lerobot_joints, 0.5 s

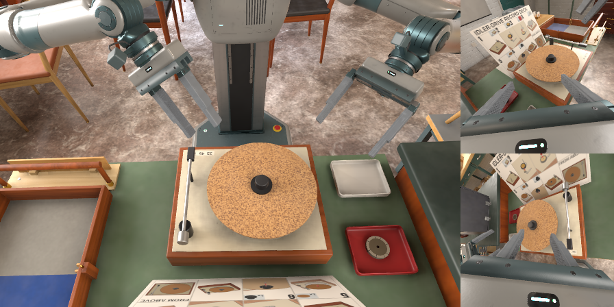R joints 92 49 -73 124 -95 67 96, 587 -103 1046, 40 52 -76, -18 -77 -62, 70. L joints 49 65 -37 130 -101 57 8, 581 219 996, 54 -61 -57, -75 -66 0, 128. Torso joints 619. Base. Camera 1012 -30 1514, -60 -2 -80, 1 100 -4
{"right_j1.pos": 91.5, "right_j2.pos": 49.4, "right_j3.pos": -72.7, "right_j4.pos": 123.9, "right_j5.pos": -95.3, "right_j6.pos": 67.0, "right_j7.pos": 95.8, "right_grip.pos": 54, "left_j1.pos": 49.4, "left_j2.pos": 65.3, "left_j3.pos": -37.3, "left_j4.pos": 129.7, "left_j5.pos": -100.8, "left_j6.pos": 56.6, "left_j7.pos": 8.3, "left_grip.pos": 100, "t1.pos": 619.3, "forward.pos": 0.0, "left.pos": 0.0, "turn_left.pos": 0.0}

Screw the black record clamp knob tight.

{"right_j1.pos": 90.0, "right_j2.pos": 54.6, "right_j3.pos": -71.5, "right_j4.pos": 126.3, "right_j5.pos": -93.8, "right_j6.pos": 61.9, "right_j7.pos": 89.7, "right_grip.pos": 54, "left_j1.pos": 49.4, "left_j2.pos": 65.3, "left_j3.pos": -37.4, "left_j4.pos": 129.7, "left_j5.pos": -100.9, "left_j6.pos": 56.7, "left_j7.pos": 8.4, "left_grip.pos": 100, "t1.pos": 619.6, "forward.pos": -0.1, "left.pos": 0.0, "turn_left.pos": 0.0}
